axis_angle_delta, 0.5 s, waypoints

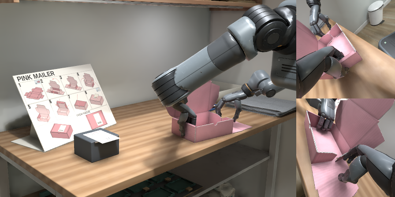R 570 -95 846, 11 11 -99, 66 74 16, 48, tips 17 15 124, 26 79 125, 6 79 124, -15 79 121. L 515 165 822, -1 16 -99, -17 97 16, 4, tips 16 -43 121, 25 -62 123, 6 -64 123, -14 -64 121. Base. Camera -636 923 1292, 87 -44 -23, -45 -89 1

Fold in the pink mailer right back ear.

right position: -0.3 6.5 -0.8; rotation: -0.37 -0.75 0.56 16.3; gripper: 4.7; thumb: 0.0 0.0 0.0; index: 0.0 -0.1 0.0; middle: 0.0 0.0 0.0; ring: 0.0 0.0 0.0
left position: -0.1 0.3 -1.2; rotation: 0.44 0.84 0.32 1.0; gripper: 0.0; thumb: 0.5 -2.5 -1.3; index: -0.1 1.3 -0.4; middle: 0.0 0.5 -0.1; ring: 0.0 0.4 -0.1
base: 0.0 0.0 0.0
